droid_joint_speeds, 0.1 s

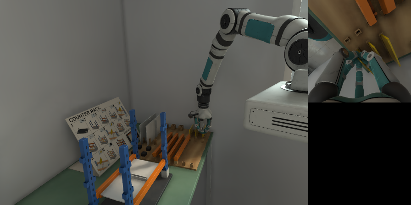R joints 27 64 86 0 30 41, 565 -261 877, 0 0 -100, 36 -93 0, 9, tips 0 -14 145, 7 -3 147, 7 9 146, -8 9 145, -8 -3 146. Torso joints 875. Base. Camera -13 699 1368, 69 -67 -26, -71 -71 -5

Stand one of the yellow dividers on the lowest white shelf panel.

[0.00, -0.06, 0.04, 0.00, 0.02, 0.00, 1.00, 0.000, 0.000, 0.000, 0.000, 0.000, 0.000, 0.000, 0.000, 0.000, 0.000, 0.000, 0.000, 0.000, 0.000, 0.000, 0.001, 0.000, 0.000, 0.00]
